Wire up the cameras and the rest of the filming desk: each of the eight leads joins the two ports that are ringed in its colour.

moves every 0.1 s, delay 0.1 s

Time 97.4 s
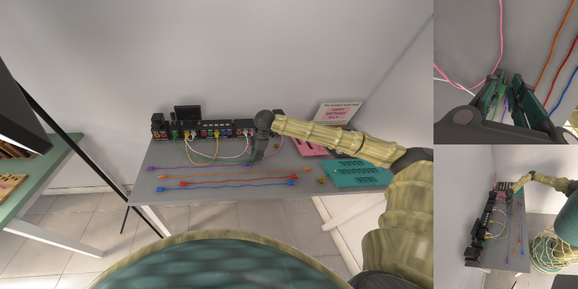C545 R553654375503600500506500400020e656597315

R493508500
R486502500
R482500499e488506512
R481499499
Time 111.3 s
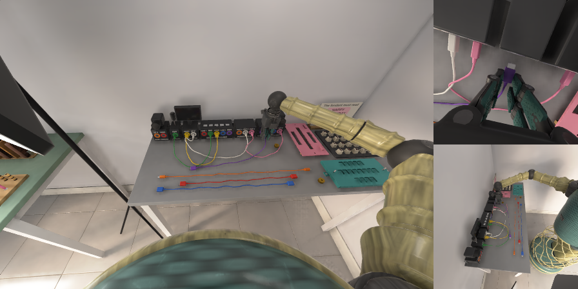C545 R572649410499600503600501506019e653591319

hold
hold
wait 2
R500499503
R500499507
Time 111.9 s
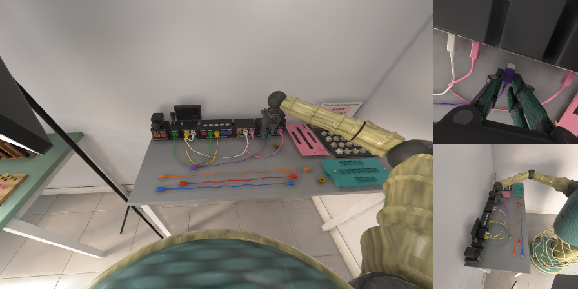C545 R572649410499600503600501506019e653592319

R499499510
R499500510
R499499508
R499499505
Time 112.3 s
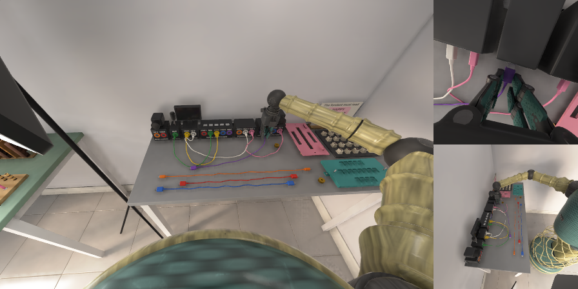C545 R572648414499600502600501506019e651592321

R499500504e497503503
R499500506e497505502
R499501507e496501504
R499501507e497501503
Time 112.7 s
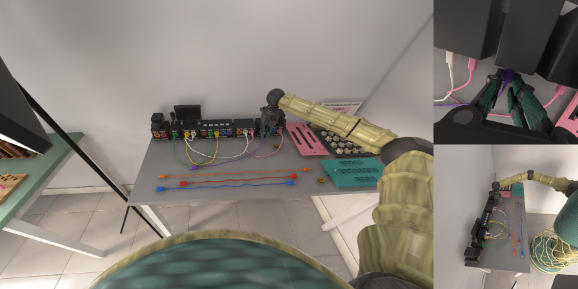C545 R572648416499600502600501506019e650593322

R499501508e497502503
R499501508
R499501507
hold
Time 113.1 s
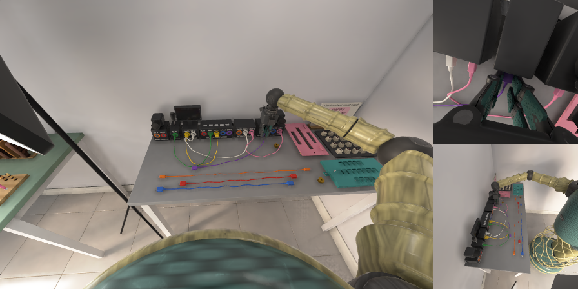C545 R571649417499600501600501507019e649593324

R500501503
R500501501
R500501500
hold
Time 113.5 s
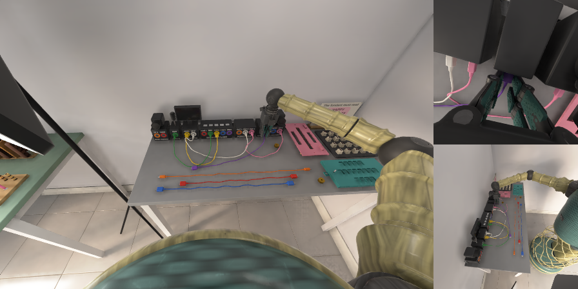C545 R572649417499600502600501506019e649593323

hold
R499500500500500499510
R499498499500500500508
R499489497500500500500
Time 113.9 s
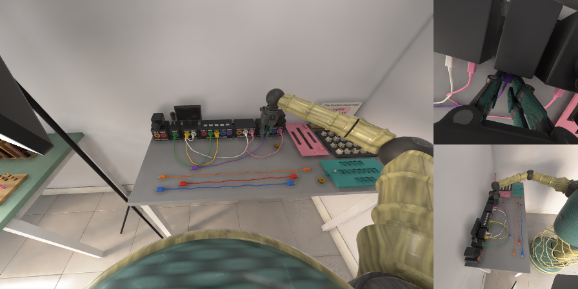C545 R572649416500600503600500506023e649592323

R500478494500500500514
R497468490e504489497
R491466486500498500500e503490498
R478478482500489500500e499495502
